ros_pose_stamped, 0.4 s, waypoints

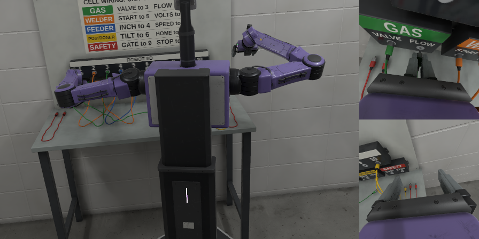R 555 -224 1109, 79 18 -59, 23 -97 0, 94. L 470 669 911, 68 17 -71, 24 -97 0, 14. Base. Camera -1446 -211 1628, 90 16 -41, 15 -99 -6
right_pose: {position: {x: 0.5554, y: -0.2241, z: 1.1085}, orientation: {x: -0.885, y: -0.100, z: -0.451, w: 0.053}}
right_gripper: {position: 0.0940}
left_pose: {position: {x: 0.4698, y: 0.6693, z: 0.9106}, orientation: {x: -0.917, y: -0.114, z: -0.379, w: 0.046}}
left_gripper: {position: 0.0142}
base: {forward: 0.0000, left: 0.0000, turn_left: 0.000}

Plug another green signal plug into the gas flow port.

right_pose: {position: {x: 0.5554, y: -0.2243, z: 1.1086}, orientation: {x: -0.885, y: -0.100, z: -0.451, w: 0.053}}
left_pose: {position: {x: 0.4840, y: 0.6724, z: 0.9115}, orientation: {x: -0.920, y: -0.117, z: -0.372, w: 0.048}}
left_gripper: {position: 0.0000}
